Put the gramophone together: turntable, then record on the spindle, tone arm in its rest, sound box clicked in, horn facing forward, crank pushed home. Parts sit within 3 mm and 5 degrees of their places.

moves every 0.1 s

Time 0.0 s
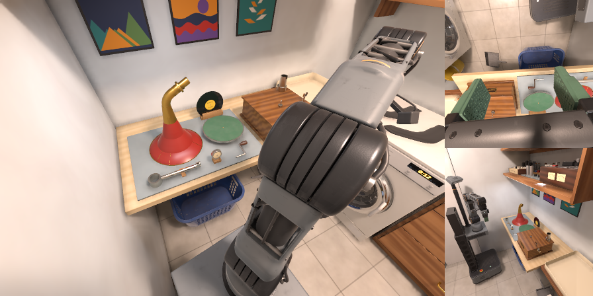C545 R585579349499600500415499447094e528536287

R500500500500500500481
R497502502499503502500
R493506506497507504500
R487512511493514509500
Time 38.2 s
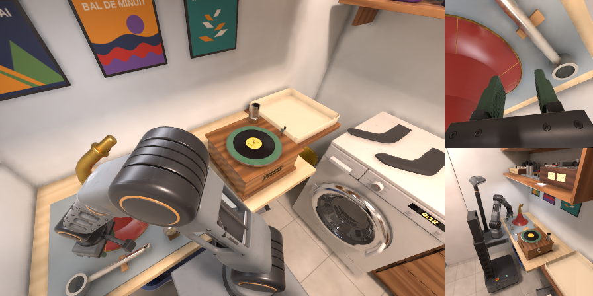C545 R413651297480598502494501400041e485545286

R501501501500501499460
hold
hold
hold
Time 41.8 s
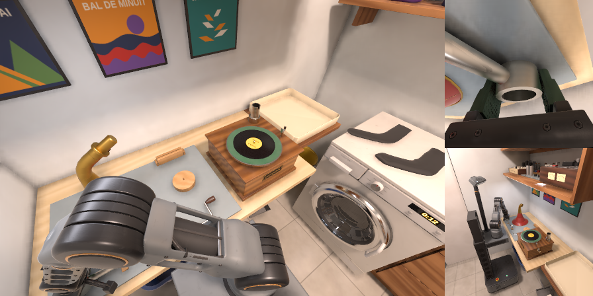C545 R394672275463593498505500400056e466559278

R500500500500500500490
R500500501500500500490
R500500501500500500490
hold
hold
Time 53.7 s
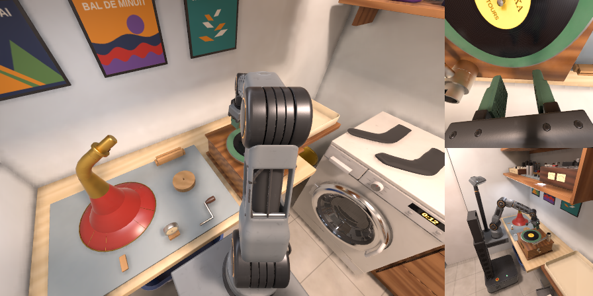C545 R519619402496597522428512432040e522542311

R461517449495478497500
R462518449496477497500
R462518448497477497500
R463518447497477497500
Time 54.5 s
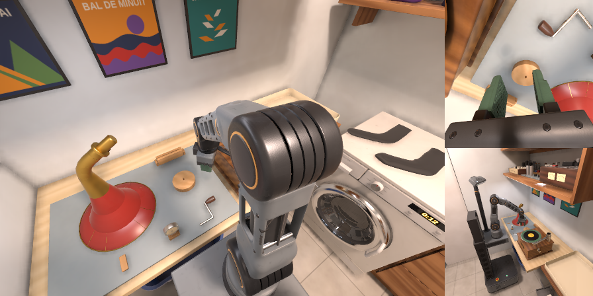C545 R488634357494599509486508401040e519536289

R465521447495477499500
R465522446495477499500
R465523447495477500500
R466524447495477500500
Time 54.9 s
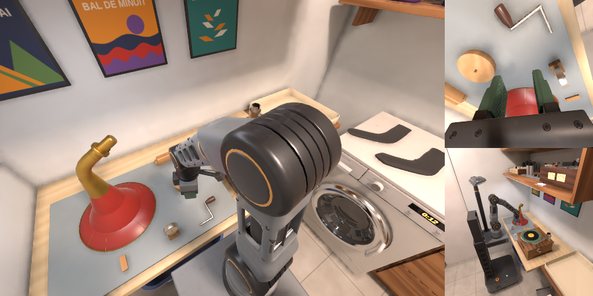C545 R474643335494600501519502402040e517536287

R466525450496477500500
R466526454497479501500
R471523463498482501500
R478518475500487501500
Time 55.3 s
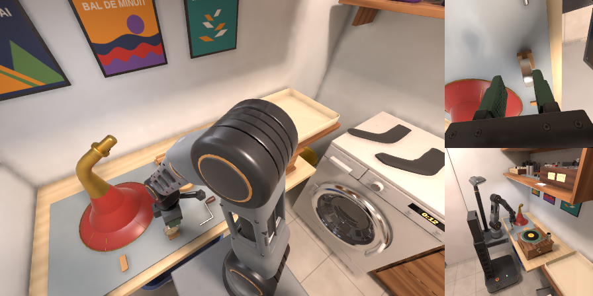C545 R461653316495600496547499412040e508537290

R486511486500493502500
R494505494500497502500
R499501499
hold
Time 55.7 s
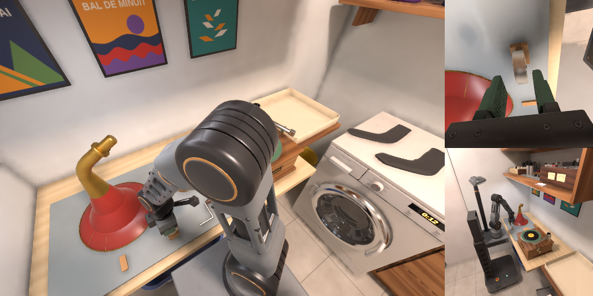C545 R457656313494600496553500415040e505538290

hold
R501507500
R502515500
R503521499500500499500
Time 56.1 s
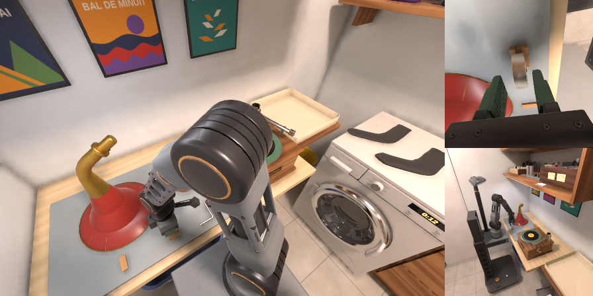C545 R457659313494600496553500415040e503539291

R504522499
R503519499
R501514500500501500500
R500508500
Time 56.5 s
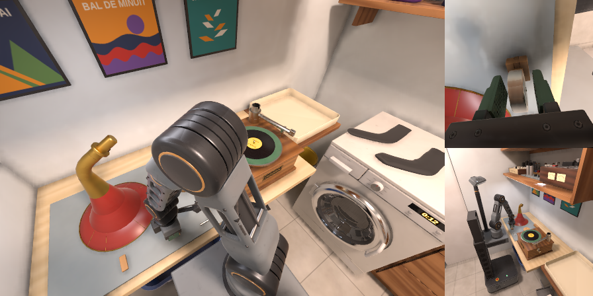C545 R459667312495600496553500415040e496542295

hold
hold
R500499500500500500460
hold
hold
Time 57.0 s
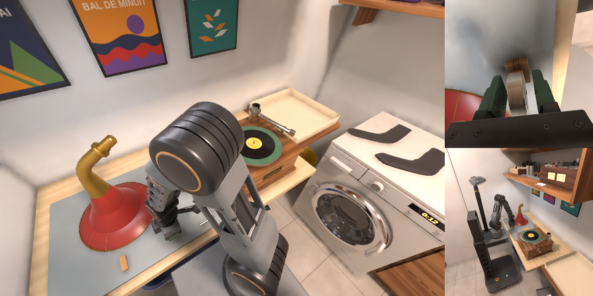C545 R458667312495600496552500415040e495542295

hold
hold
hold
hold
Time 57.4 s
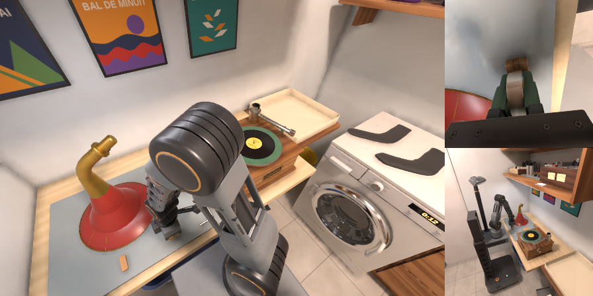C545 R458667312495600496552500415016e495542295

hold
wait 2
R500491500
R501482501500501500500
R510474509499504499500
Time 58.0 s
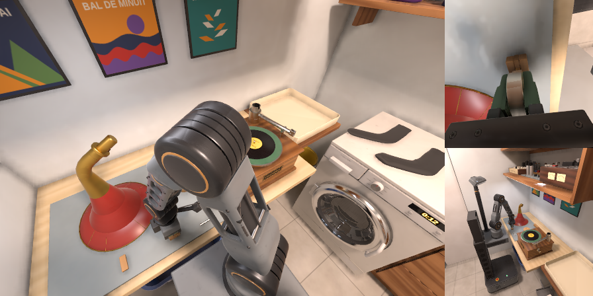C545 R459664312495600496552500415016e499540294

R522471518498508497500
R534470526498513497500
R542471531498516497500
R546471532499517497500
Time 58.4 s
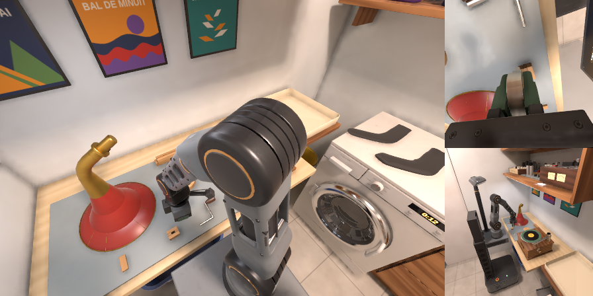C545 R469653321496600494540496408016e513537289

R547471532500517497500
R548471530501517497500
R548471531502517498500
R547471531502517498500
